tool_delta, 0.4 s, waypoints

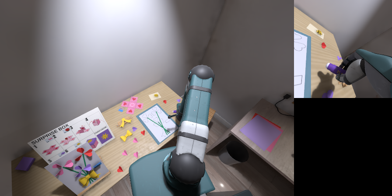R 270 873 564, 17 96 20, 15 -23 96, 19, tips 15 30 124, 20 64 125, 4 65 125. Base. Camera 962, 0 78 63, 100 0 0

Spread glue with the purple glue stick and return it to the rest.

R576451479480465434485t501518494i500487496m500494498 B500500500
